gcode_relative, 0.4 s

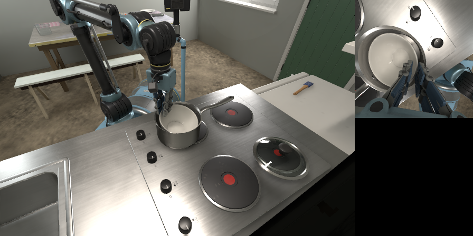R 431 374 115, 0 0 -100, -16 -99 -1, 14. Camera 905 582 532, -70 -23 -67, -30 95 -1

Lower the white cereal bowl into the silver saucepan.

G91 G1 X0.3 Y5.1 Z27.8 A0.6 B-0.9 C1.5 S26.1
